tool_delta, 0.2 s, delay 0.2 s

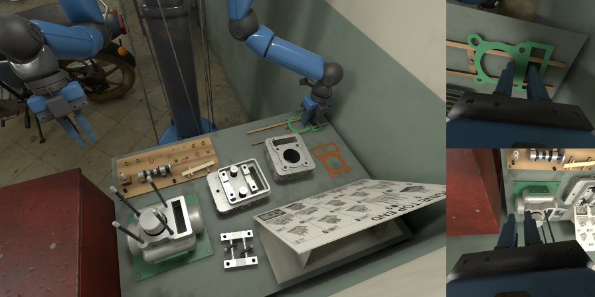R -321 438 310, 22 91 -36, 85 0 52, 17. L 345 700 593, 0 100 0, 95 0 32, 27. Base. Camera 714, 0 84 54, 100 -1 0

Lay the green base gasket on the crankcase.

R500500500 L497523481500497500500 B500500500
